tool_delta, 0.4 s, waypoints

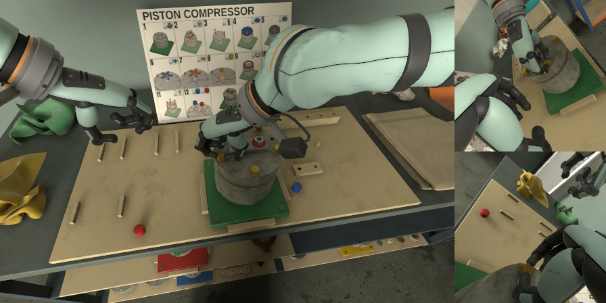R -10 298 225, 0 100 0, -98 0 19, 4, tips 15 27 90, 15 49 91, 6 37 57. L -149 236 217, 0 100 0, -89 0 -45, 15, tips 14 -20 91, 14 -58 91, 5 -37 62. Base. Head -1 37. Camera 459, 0 78 63, 100 0 0

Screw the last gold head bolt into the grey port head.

R500498500501501588496t501504498i501496498m500501497 L500500500500500499501t500500500i500500500m500500500 B501499500
